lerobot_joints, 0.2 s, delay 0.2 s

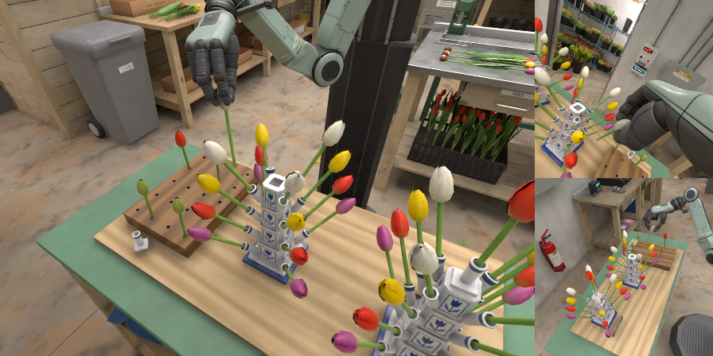R joints 43 16 122 44 -97 -23, 559 -199 1170, 28 21 -94, 95 8 30, 19, tips 20 35 148, 31 71 150, 8 75 150, -13 50 71. Torso joints 785. Camera 1029 113 1431, -68 -32 -66, -41 91 -2
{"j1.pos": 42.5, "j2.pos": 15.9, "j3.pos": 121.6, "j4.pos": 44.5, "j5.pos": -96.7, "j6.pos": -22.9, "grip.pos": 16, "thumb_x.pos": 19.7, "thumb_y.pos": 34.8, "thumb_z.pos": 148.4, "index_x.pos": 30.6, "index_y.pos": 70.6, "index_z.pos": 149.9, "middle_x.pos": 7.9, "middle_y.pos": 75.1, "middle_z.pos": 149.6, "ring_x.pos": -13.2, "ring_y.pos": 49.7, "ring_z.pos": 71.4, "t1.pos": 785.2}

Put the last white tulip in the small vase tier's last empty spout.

{"j1.pos": 39.8, "j2.pos": 11.5, "j3.pos": 130.6, "j4.pos": 48.9, "j5.pos": -95.4, "j6.pos": -17.7, "grip.pos": 4, "thumb_x.pos": 20.5, "thumb_y.pos": 38.9, "thumb_z.pos": 147.5, "index_x.pos": 30.5, "index_y.pos": 68.0, "index_z.pos": 149.1, "middle_x.pos": 7.9, "middle_y.pos": 73.7, "middle_z.pos": 149.2, "ring_x.pos": -13.2, "ring_y.pos": 49.7, "ring_z.pos": 71.3, "t1.pos": 785.1}
